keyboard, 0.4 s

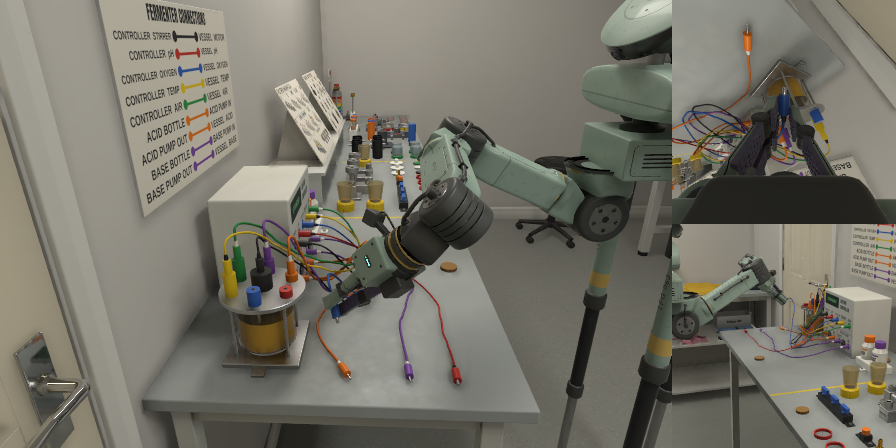R -11 375 614, -62 70 36, -73 -35 -58, 13. Base. Camera 528, -1 37 93, 100 4 0

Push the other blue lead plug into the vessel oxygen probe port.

> a26 r30 s7 i23 q6 j9 x13
